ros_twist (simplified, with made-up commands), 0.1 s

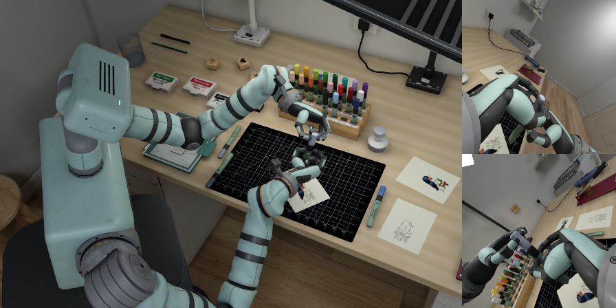R 570 62 203, 37 93 0, 90 -36 -26, 3, tips 13 28 90, 15 49 91, 5 38 53. L 574 42 247, -31 -93 -22, -94 26 23, 3, tips 15 -27 90, 16 -49 91, 6 -37 54. Camera 239 -739 1195, 11 65 -75, 96 -27 -10

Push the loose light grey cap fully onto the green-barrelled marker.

right_twist: {linear: {x: 0.000, y: 0.000, z: 0.000}, angular: {x: 0.00, y: 0.00, z: 0.00}}
right_gripper: {position: 0.000}
right_thumb: {thumb_x: 0.000, thumb_y: 0.000, thumb_z: 0.000}
right_index: {index_x: 0.000, index_y: 0.000, index_z: 0.000}
right_middle: {middle_x: 0.000, middle_y: 0.000, middle_z: 0.000}
left_twist: {linear: {x: -0.009, y: 0.001, z: -0.022}, angular: {x: 0.19, y: -0.23, z: 0.18}}
left_gripper: {position: 0.000}
left_thumb: {thumb_x: 0.000, thumb_y: 0.000, thumb_z: 0.000}
left_index: {index_x: 0.000, index_y: 0.000, index_z: 0.000}
left_middle: {middle_x: 0.000, middle_y: -0.010, middle_z: -0.015}
